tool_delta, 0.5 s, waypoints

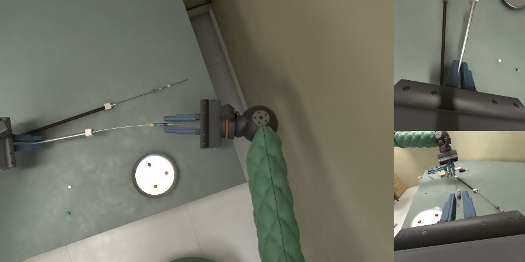R -60 827 82, -100 5 1, 1 0 100, 15. L -381 853 41, 48 87 8, 17 0 -98, 7. Camera 1677, 1 100 8, 100 -1 0

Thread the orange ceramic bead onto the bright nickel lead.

R524466493500459501500 L500500500500500500493
